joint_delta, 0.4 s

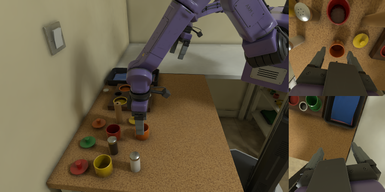R joints 103 19 82 96 -61 -80 43, 494 58 164, 17 26 -95, 84 -55 0, 92. L joints 153 26 -39 110 9 -39 -3, 353 540 65, 0 0 -100, 53 -85 0, 71. Torso joints 727. Base. Camera 8 932 532, 54 -64 -55, -78 -63 -3

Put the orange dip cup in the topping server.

L467522515493492535491500 B500500500
